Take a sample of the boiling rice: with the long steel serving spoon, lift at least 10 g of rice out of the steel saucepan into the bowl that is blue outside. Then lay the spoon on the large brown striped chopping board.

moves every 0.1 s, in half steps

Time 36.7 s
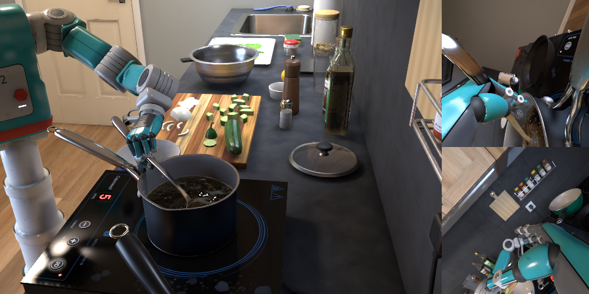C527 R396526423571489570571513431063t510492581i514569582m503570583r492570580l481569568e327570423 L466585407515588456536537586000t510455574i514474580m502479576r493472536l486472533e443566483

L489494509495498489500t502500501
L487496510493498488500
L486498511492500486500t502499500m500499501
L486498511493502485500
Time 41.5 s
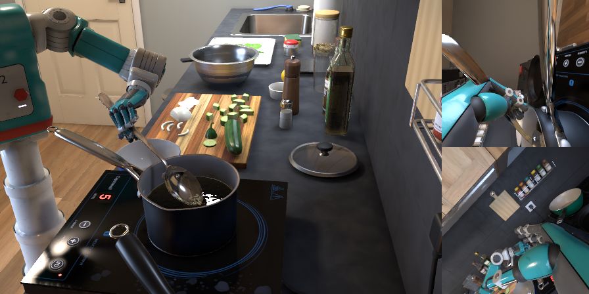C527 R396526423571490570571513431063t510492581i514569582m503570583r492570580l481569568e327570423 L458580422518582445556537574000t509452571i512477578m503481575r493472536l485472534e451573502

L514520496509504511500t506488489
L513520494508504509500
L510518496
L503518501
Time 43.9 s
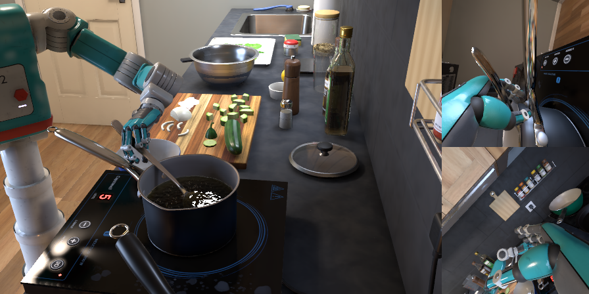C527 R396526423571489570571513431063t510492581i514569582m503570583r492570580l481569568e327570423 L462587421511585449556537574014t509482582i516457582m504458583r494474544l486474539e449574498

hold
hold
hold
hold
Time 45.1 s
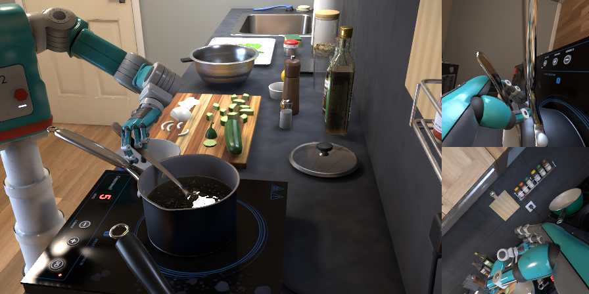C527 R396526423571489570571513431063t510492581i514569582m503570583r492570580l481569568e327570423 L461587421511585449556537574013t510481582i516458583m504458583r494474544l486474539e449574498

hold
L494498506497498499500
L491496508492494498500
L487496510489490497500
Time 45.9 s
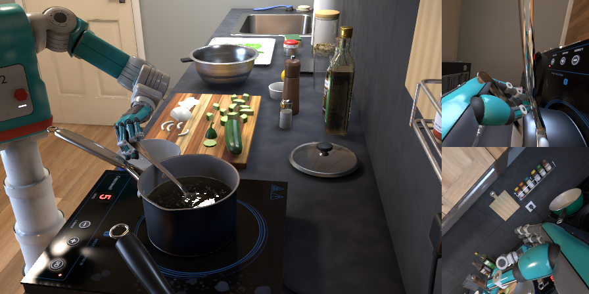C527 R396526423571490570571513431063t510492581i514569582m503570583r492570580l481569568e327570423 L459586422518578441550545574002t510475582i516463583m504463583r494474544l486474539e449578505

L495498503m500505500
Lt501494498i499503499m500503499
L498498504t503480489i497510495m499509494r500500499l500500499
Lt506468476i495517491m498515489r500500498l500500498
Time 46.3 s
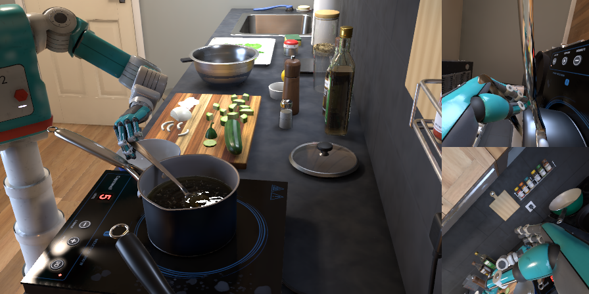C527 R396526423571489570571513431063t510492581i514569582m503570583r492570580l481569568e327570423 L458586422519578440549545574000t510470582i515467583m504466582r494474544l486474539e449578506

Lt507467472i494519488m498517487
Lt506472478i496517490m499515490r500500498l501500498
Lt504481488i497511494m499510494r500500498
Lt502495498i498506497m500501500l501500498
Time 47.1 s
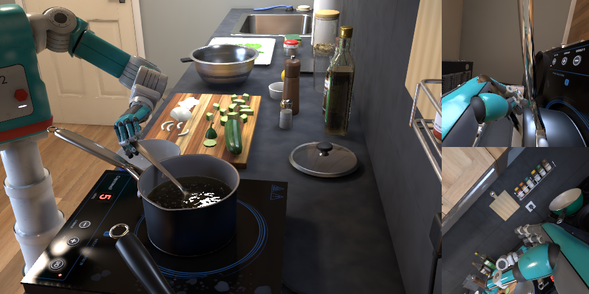C527 R396526423571490570571513431063t510492581i514569582m503570583r492570580l481569568e327570423 L458586423518578440549545574000t510459577i514471581m503475577r494474539l487474535e449578506

hold
Lt501497499i498508496r500499499l500499499
Lt501498499
hold
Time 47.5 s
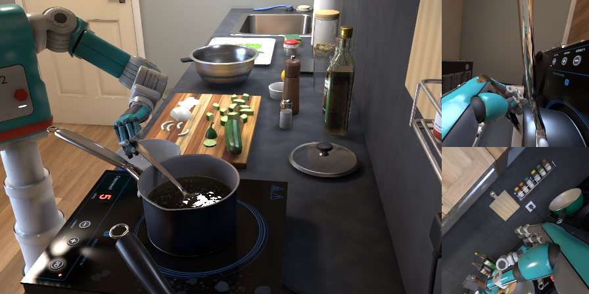C527 R396526423571490570571513431063t510492581i514569582m503570583r492570580l481569568e327570423 L458586422518578440549545574000t510458577i514470581m503475577r494473538l486473534e449578506

Li497510495
Lr499499499l500499500
hold
Lt500498500i496511494
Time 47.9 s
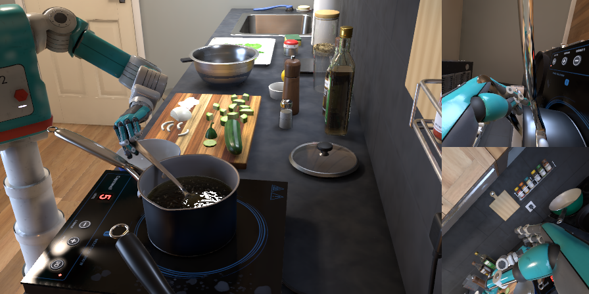C527 R396526423571490570571513431063t510492581i514569582m503570583r492570580l481569568e327570423 L458586422519578440549545574000t510459577i515470582m503475577r493472537l486472534e449578506

Lt500497499m500500501
Lt501496498i496512493m500501500r500499500
Lt501494497
Li496512493m500501499
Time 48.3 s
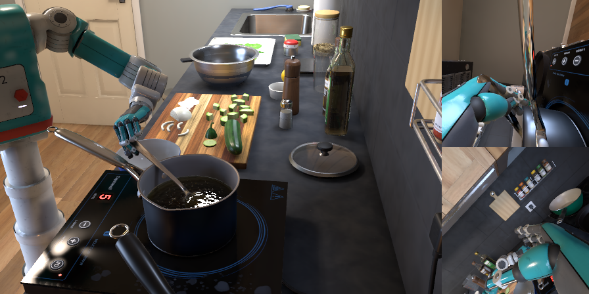C527 R396526423571490570571513431063t510492581i514569582m503570583r492570580l481569568e327570423 L458586422519578440549545574000t510459577i514472581m503476578r493472537l486472534e449578506

Lt502493496
hold
Lt501497499i497510494m500499500
Lt501498499
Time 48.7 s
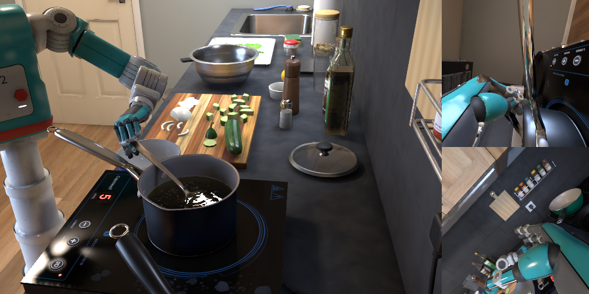C527 R396526423571490570571513431063t510492581i514569582m503570583r492570580l481569568e327570423 L458586422518578440549545574000t510459577i514471581m503476578r493471537l486472534e449578506

hold
hold
hold
hold
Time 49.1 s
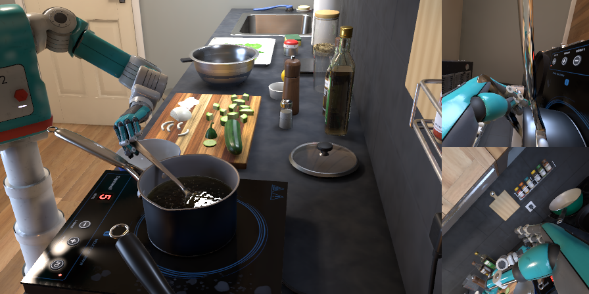C527 R396526423571490570571513431063t510492581i514569582m503570583r492570580l481569568e327570423 L458586422518578440549545574000t510459577i514472581m503476577r493471537l486472534e449578506

hold
hold
hold
Lt501498500i497510495
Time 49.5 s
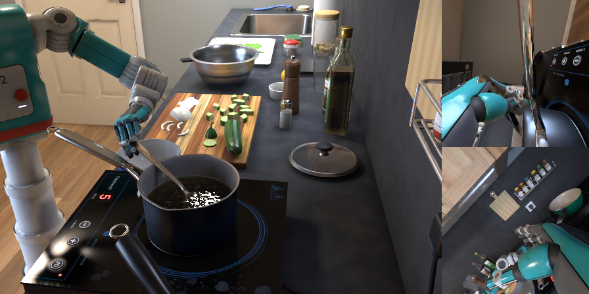C527 R396526423571490570571513431063t510492581i514569582m503570583r492570580l481569568e327570423 L458586422518578440549545574000t510459577i514472581m503476577r493471537l486472534e449578506

hold
hold
Lt501495498i495514492m500501500
hold
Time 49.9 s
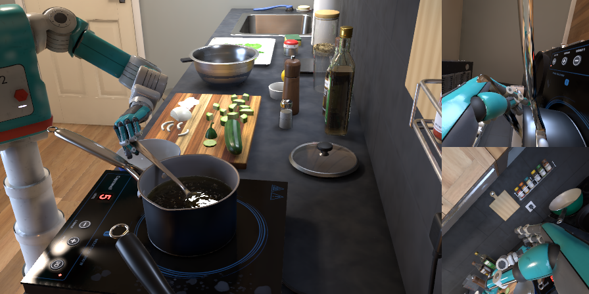C527 R396526423571490570571513431063t510492581i514569582m503570583r492570580l481569568e327570423 L458586422518578440549545574000t510460579i515470582m503476577r493471537l486472534e449578506

Li495513492
Lt502494497m500501500
Lt502493497
Li495511494m500502500
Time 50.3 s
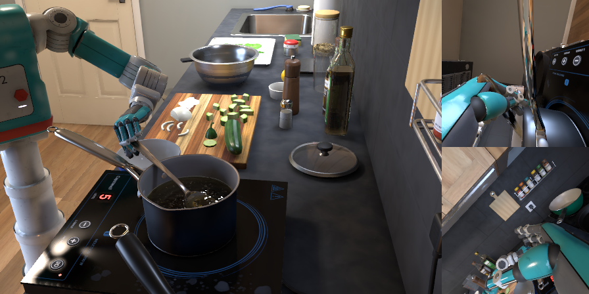C527 R396526423571490570571513431063t510492581i514569582m503570583r492570580l481569568e327570423 L458586423518578440549545574000t510460579i515472581m503476578r493471537l486472534e449578506

Lt502493496
hold
Lt503491495m499503498
Lt503493496i493512492
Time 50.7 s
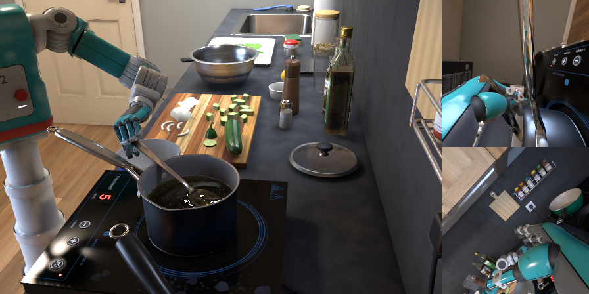C527 R396526423571490570571513431063t510492581i514569582m503570583r492570580l481569568e327570423 L458586422518578440549545574000t509459578i515471581m503477579r493471537l486472534e449578506

Lt503491495i493513491m499504497
Li493512492
Lt502492496i494509494m500502499
Lt503490495i494510494m499503498
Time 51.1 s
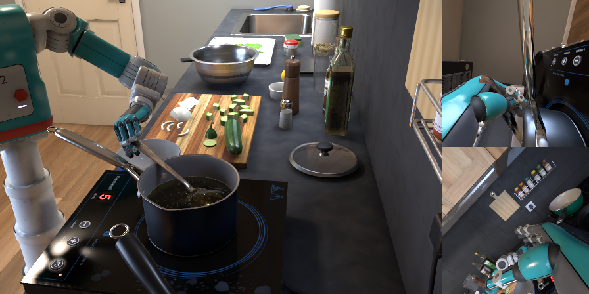C527 R396526423571490570571513431063t510492581i514569582m503570583r492570580l481569568e327570423 L458586422518578440549545574000t510459578i515473580m503477578r493471537l486472534e449578506

Lt503492496i495509495m500502499
Li494510494
hold
Li493512492
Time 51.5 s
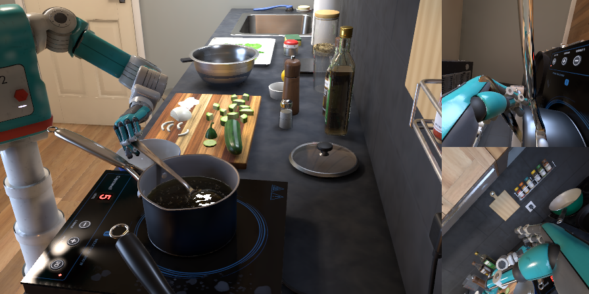C527 R396526423571490570571513431063t510492581i514569582m503570583r492570580l481569568e327570423 L458586423518578440549545574000t509460579i516472581m503477579r493471537l486472534e449578506

hold
Lt504489494m499503498
Lt504491495i494510494
hold
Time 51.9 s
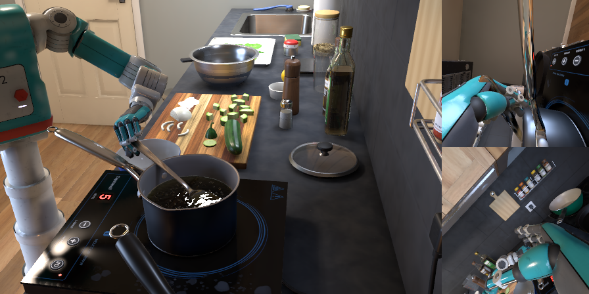C527 R396526423571490570571513431063t510492581i514569582m503570583r492570580l481569568e327570423 L458586422518578440549545574000t510459579i515473581m503477579r493471537l486472534e449578506

hold
Lt503492496m500502499
hold
Li493512492
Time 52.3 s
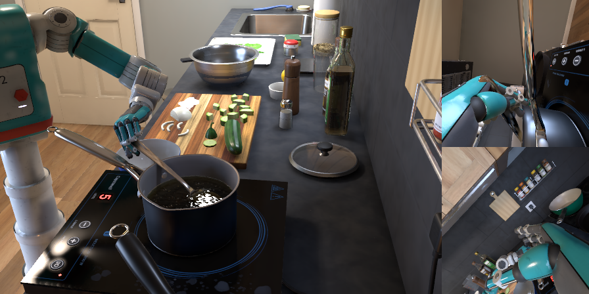C527 R396526423571490570571513431063t510492581i514569582m503570583r492570580l481569568e327570423 L458586423518578440549545574000t509460579i516472581m503478579r493471537l486472534e449578506

Lt504490495m499502498
Li493511493
Lt505490494i494510494
Lt505487492i493511493m499503498
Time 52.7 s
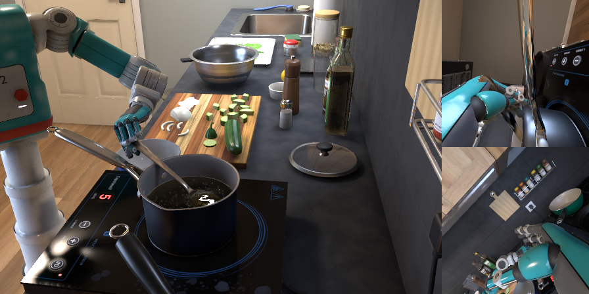C527 R396526423571490570571513431063t510492581i514569582m503570583r492570580l481569568e327570423 L458586422518578440549545574000t510460579i516472581m503478578r493471537l486472534e449578506

Lt504490494m500502499
Lt504492496
hold
Lt505490494i492513491m499503498
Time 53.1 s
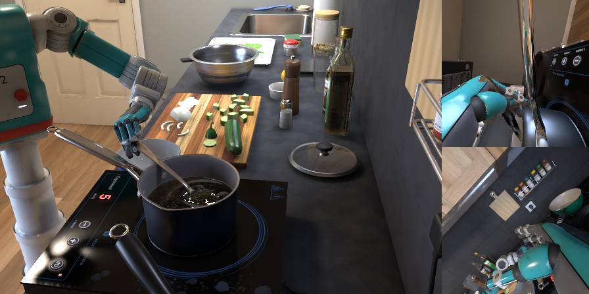C527 R396526423571490570571513431063t510492581i514569582m503570583r492570580l481569568e327570423 L458586422518578440549545574000t509460579i515472581m503478578r493471537l486472534e449578506

Lt505490495i493512493m499502499
hold
Lt505489494m499503498
Lt505489493m500502498
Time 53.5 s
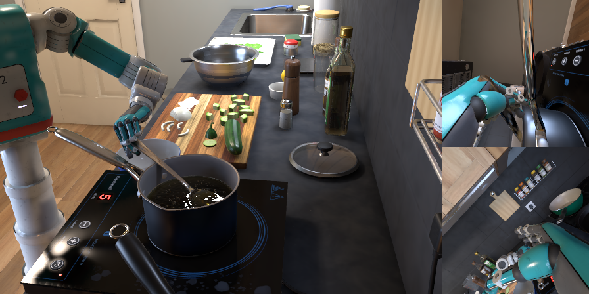C527 R396526423571490570571513431063t510492581i514569582m503570583r492570580l481569568e327570423 L458586423518578440549545574000t509460579i515472581m502479578r493471537l486472534e449578506

Lt506489494m500501499
hold
L498494504498500501500t505492496i493512492
L497480511497498507500t506490495m499502499
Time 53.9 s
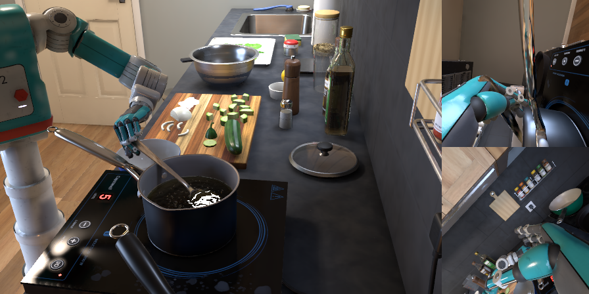C527 R396526423571490570571513431063t510492581i514569582m503570583r492570580l481569568e327570423 L458586423518578440549546574000t509459579i515473581m503478578r493471537l486472534e449578507

L499464517497498511500t506488493m499503498
L499456522499498514500t506489493m499502498
L501456525503498517500t507484490i492513491m499503497
L502458529509500518500t507483488i491514489m499505496
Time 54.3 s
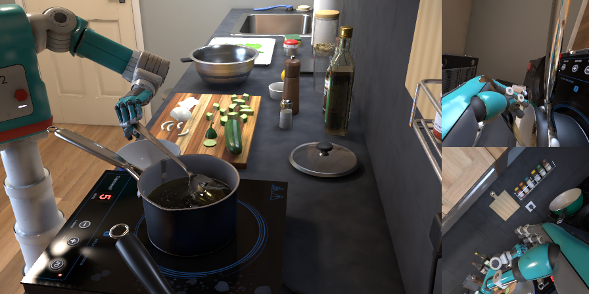C527 R396526423571490570571513431063t510492581i514569582m503570583r492570580l481569568e327570423 L458578427511580440543551575000t510458578i515473581m502479577r493471537l486472534e451575509

L502462529511502519500t507481485i490516487m499506495
L504466526513502520500t508478482i489517486m498508494
L511470519517502525500t509477479i490516486m498508492
L525478499522502529500t509479480
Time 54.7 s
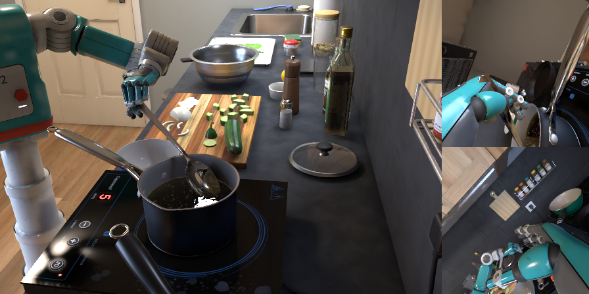C527 R396526423571490570571513431063t510492581i514569582m503570583r492570580l481569568e327570423 L460571432496586449535548580000t509454576i513475579m502482576r493471537l486472534e453570509

L529488487521502527500t509481482
L519504493509504511500t509482484m499505496
L510516505497506495500t508483484i493511491
L506524513489510486500t508482483
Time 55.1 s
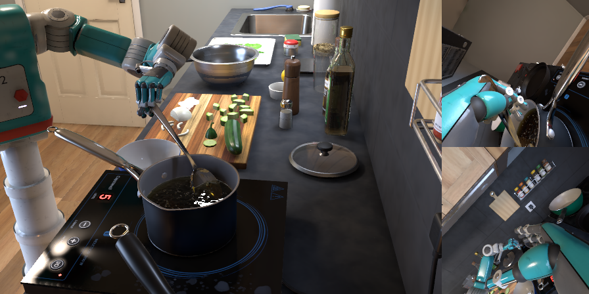C527 R396526423571489570571513431063t510492581i514569582m503570583r492570580l481569568e327570423 L465571430486589457533545583000t509453575i513476579m502482575r493471537l486472534e453567503

L507528515485512483500t509482482m498506495
L512526512485516483500t509482483
L516524507486518485500
L517520501490518487500t508484485
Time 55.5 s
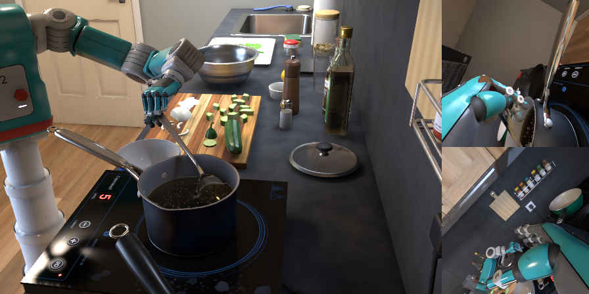C527 R396526423571490570571513431063t510492581i514569582m503570583r492570580l481569568e327570423 L468577432490585449548549573000t510452574i513476579m502483575r493471537l486472534e452570503

L513516499491516489500m499505495
L504514495490514492500
L491512496489508490500t508483484
L470508504486496485500
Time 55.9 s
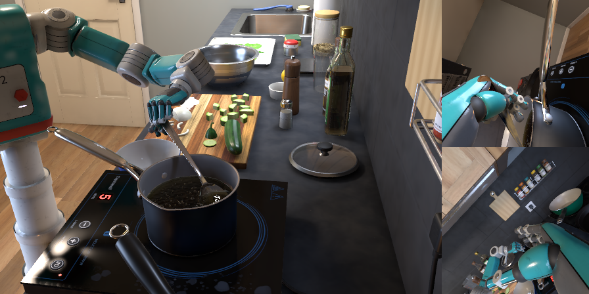C527 R396526423571489570571513431063t510492581i514569582m503570583r492570580l481569568e327570423 L469581430490582444558550564000t510452574i513476579m502483574r493471537l486472534e451570499

L453502515482488483500
L449488520489486490500
L453472515499486503500m499504496
L466458506511488514500
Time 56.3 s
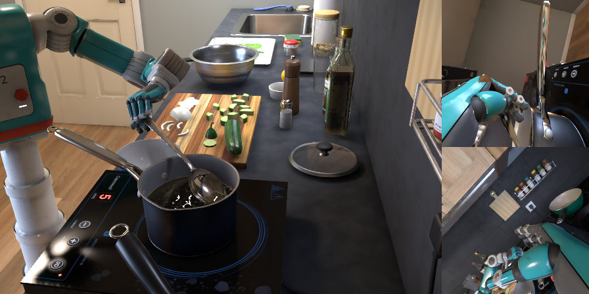C527 R396526424571490570571513431063t510492581i514569582m503570583r492570580l481569568e327570423 L460578433501579438555551566000t510452574i513476579m502484574r493471537l486472534e451576511

L479450501521490522500
L492452495526492527500m499504497
L502462492526496527500
L514476484524498528500
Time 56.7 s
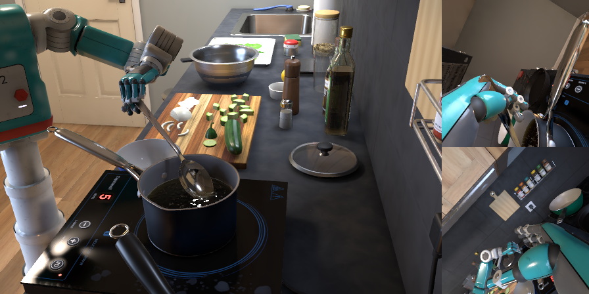C527 R396526423571489570571513431063t510492581i514569582m503570583r492570580l481569568e327570423 L458570432489588453541547578000t510452574i513476579m502483574r493471537l486472534e453569506

L521490480520498525500
L513508490508500509500
L499522503495500491500
L494528509485500483500
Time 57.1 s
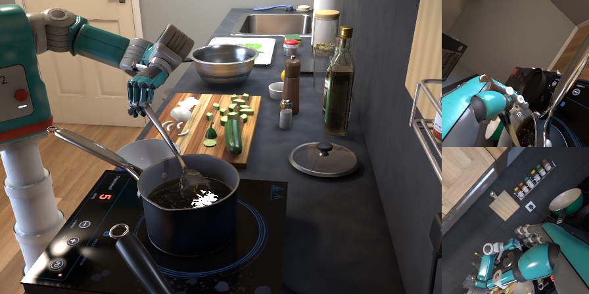C527 R396526423571489570571513431063t510492581i514569582m503570583r492570580l481569568e327570423 L461571429482589459537545581000t510452574i513476579m502483574r493471537l486472534e452567501

L494528506483500480500
L498528501484500482500
L501528495485500483500
L503526489486500485500e495512499
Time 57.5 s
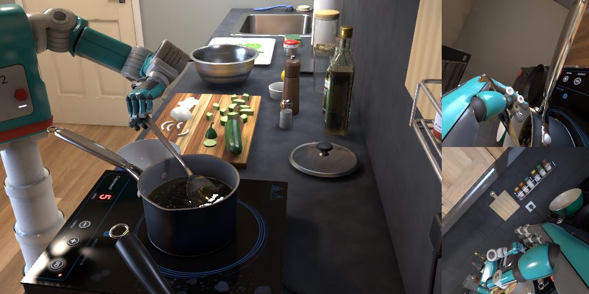C527 R396526423571490570571513431063t510492581i514569582m503570583r492570580l481569568e327570423 L461577429493586449543549576000t510452574i513476579m502483574r493471537l486472534e451573505

L503524489486500485500
L503522489487500487500m499504496
L503522486489500486500
L502524487489500486500
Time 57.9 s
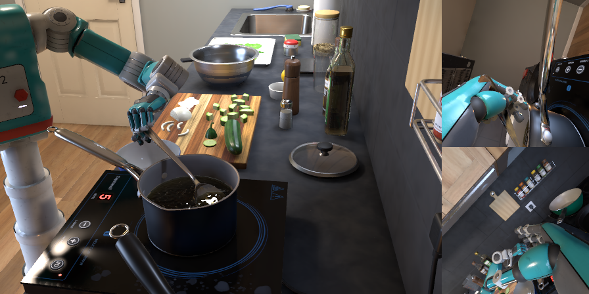C527 R396526423571490570571513431063t510492581i514569582m503570583r492570580l481569568e327570423 L462583425502581441549551571000t510452574i513476579m502484574r493471537l486472534e450575504

L501524490487500487500
L500518493490500487500
L502512496492498491500
L500508500493498493500t508484485
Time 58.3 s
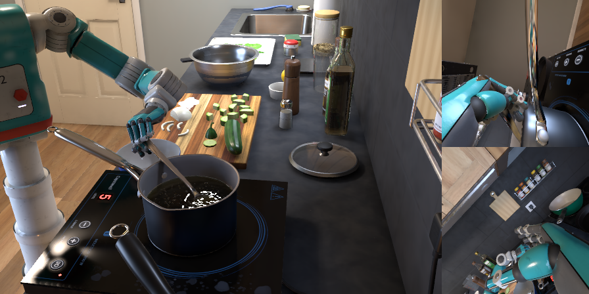C527 R395526423571489570571513431063t510492581i514569582m503570583r492570580l481569568e327570423 L463587423508576435553552567000t510451574i513475579m502483574r493471537l486472534e448578503

L499502503493500493500m498506494
L498500504493500493500m498505495
L494498506492500491500t508485486m498506494
L494498509491500489500m498506493
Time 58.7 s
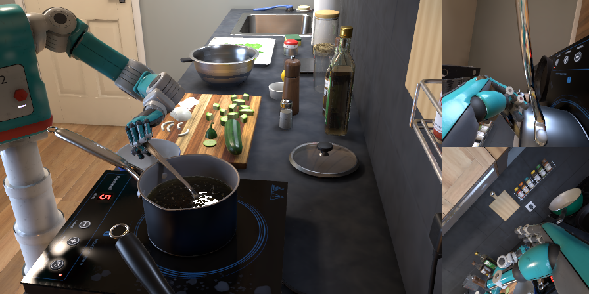C527 R396526423571489570571513431063t510492581i514569582m503570583r492570580l481569568e327570423 L462587423512572432555552565000t510451574i514475579m502483574r493471537l486472534e447580505

L493500511490500487500t508485487i492513490
L493500511489500486500t508486488
L492500510489498486500t508485487i492512491m499506494
L494502509487498487500t508484486i492513490
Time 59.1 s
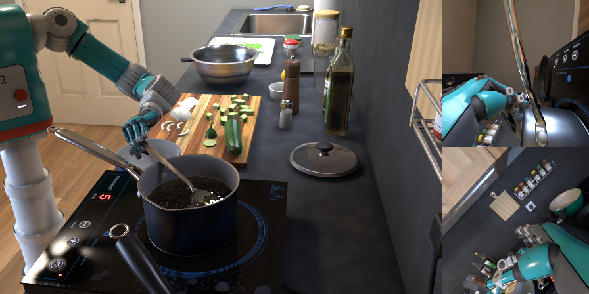C527 R396526423571489570571513431063t510492581i514569582m503570583r492570580l481569568e327570423 L461588425518566427559552562000t510452575i514474580m501483573r493471537l486472534e447583508

L495502508487500487500
L494502506486500485500m498507493
L495502508488498484500
L495502508488498484500m498507492
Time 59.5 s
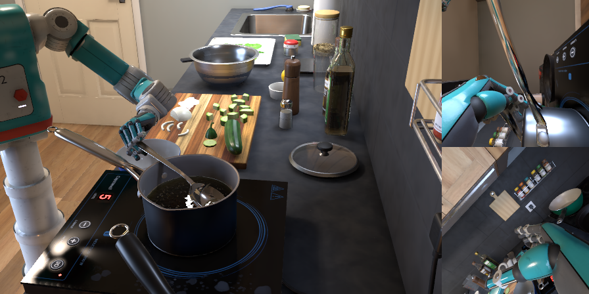C527 R396526423571489570571513431063t510492581i514569582m503570583r492570580l481569568e327570423 L460589425523558422564551557000t510452575i514475580m502484573r493471537l486472534e445586510

L497498507487500487500
L494482506493500493500m498507492
L493464507499500498500
L488458512m498506494
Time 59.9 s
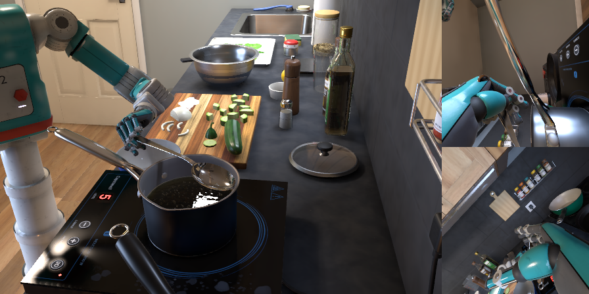C527 R396526423571489570571513431063t510492581i514569582m503570583r492570580l481569568e327570423 L459586426526554420567550555000t509452574i514475579m501487570r493471537l486472534e445586512

L482462516t508483484m500499503
L478466518
L476472519m500500501
L478478518498500497500t507485486m500502498
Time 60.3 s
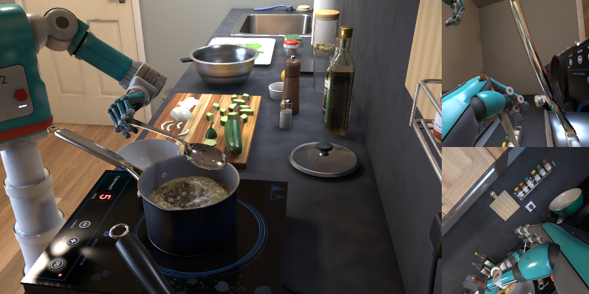C527 R396526423571490570571513431063t510492581i514569582m503570583r492570580l481569568e327570423 L455579429526554420567550555000t510450573i513475579m501485573r493471537l486472534e447583516

L482484516495500496500t506486487
L484494512493500493500t507486487
L484508512490500487500t507485486m499502498
L486518511485500483500
